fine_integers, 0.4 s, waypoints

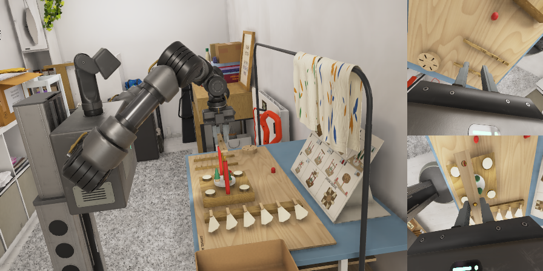R 468 65 971, 1 0 -100, 100 0 1, 23. L 507 337 881, 0 0 -100, -97 -26 0, 28. Base. Camera 349 -1137 1407, 5 95 -32, 99 -8 -11
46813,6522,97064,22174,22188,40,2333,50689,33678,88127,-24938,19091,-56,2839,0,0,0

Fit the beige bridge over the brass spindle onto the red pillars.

46880,6629,95893,22227,22102,-37,1380,50660,33651,88159,-24930,19086,-67,2839,-3,-1,3
